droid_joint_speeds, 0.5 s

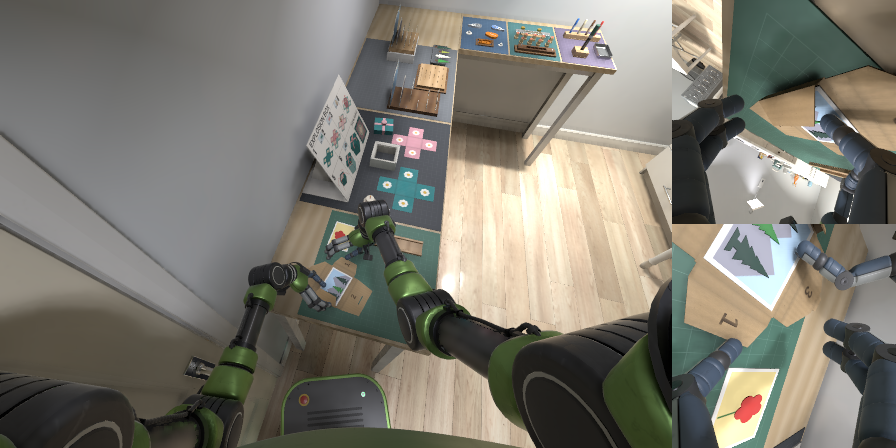R joints -8 19 60 3 -79 -93, 544 -53 48, -12 67 -73, -14 72 68, 76, tips 0 -49 145, 12 44 147, -12 44 147. L joints -12 -5 83 29 -50 -158, 417 8 35, -26 -64 -72, 93 3 -36, 71, tips 0 43 146, 12 -44 147, -12 -44 147. Torso joints 816. Base. Camera 101 -6 955, 53 -4 -85, -8 -100 0

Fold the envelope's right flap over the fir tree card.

[-0.04, -0.09, 0.24, 0.00, -0.15, 0.05, 0.42, 0.000, 0.007, 0.000, 0.000, 0.000, 0.000, 0.000, 0.000, 0.000, 0.00, 0.00, 0.00, 0.00, 0.00, 0.00, 0.38, 0.000, 0.004, -0.001, 0.000, 0.000, 0.000, 0.000, 0.000, 0.000, 0.000, 0.000, 0.000, 0.000]
